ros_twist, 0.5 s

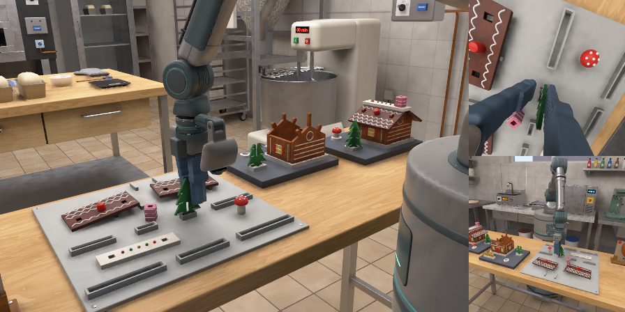R 570 -84 870, -1 0 -100, -84 55 1, 21. Base. Camera 186 632 1236, 36 -87 -33, -93 -37 -3

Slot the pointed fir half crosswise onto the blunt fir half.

twist: {linear: {x: 0.001, y: -0.002, z: -0.010}, angular: {x: -0.01, y: 0.00, z: 0.00}}
gripper: {position: 0.005}
cmd_vel: {linear: {x: 0.000, y: 0.000}, angular: {z: 0.000}}
